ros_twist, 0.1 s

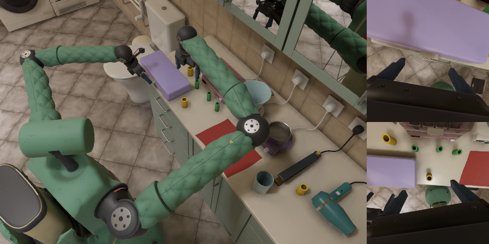R 739 44 1055, 0 0 -100, 0 -100 0, 110. L 677 313 904, 36 -17 -92, -28 -96 7, 110. Base. Camera 13 -596 1990, 42 40 -81, 65 -76 -3

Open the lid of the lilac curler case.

right_twist: {linear: {x: 0.000, y: 0.000, z: 0.000}, angular: {x: 0.00, y: 0.00, z: 0.00}}
right_gripper: {position: 0.110}
left_twist: {linear: {x: 0.005, y: -0.008, z: 0.004}, angular: {x: 0.04, y: -0.05, z: 0.00}}
left_gripper: {position: 0.110}
cmd_vel: {linear: {x: 0.000, y: 0.000}, angular: {z: 0.00}}
